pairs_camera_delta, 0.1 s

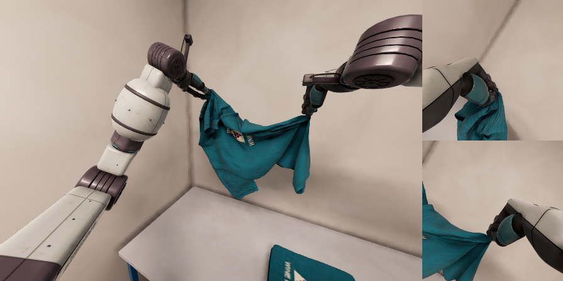R 333 -105 481, 18 59 79, 22 -80 55, 0, tips 19 52 152, 30 58 154, 6 66 154. L -18 -214 641, 76 28 58, 55 18 -81, 0, tips 22 -47 154, 31 -66 156, 6 -63 154. Base. Head 17 14. Camera 786, 0 -97 -25

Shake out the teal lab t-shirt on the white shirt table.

R: position x=+9 y=+13 z=-2 rotation rx=+0.0 ry=-3.8 rz=-1.0 thumb thumb_x=+8 thumb_y=+31 thumb_z=-15 index index_x=-3 index_y=-21 index_z=-11 middle middle_x=+1 middle_y=-10 middle_z=-6 | L: position x=-8 y=-32 z=-1 rotation rx=-1.2 ry=-4.6 rz=+2.2 thumb thumb_x=+4 thumb_y=-38 thumb_z=-17 index index_x=-3 index_y=+28 index_z=-13 middle middle_x=+1 middle_y=+11 middle_z=-6
